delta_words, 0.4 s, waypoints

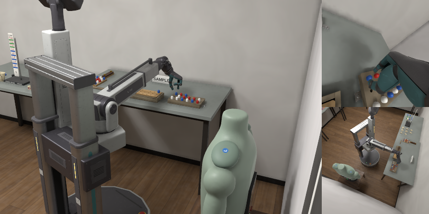R 116 813 2212, -1 100 0, 93 0 37, 11, tips 15 27 122, 15 69 123, 6 36 87, -9 32 78, -18 32 70. Base. Camera 1673, 1 40 92, 100 -2 0

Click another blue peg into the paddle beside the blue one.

R right 7 down 32 near 1 tipaway 0 open 1t500500500i500501500m500500500r500500499l501501500 B500500500
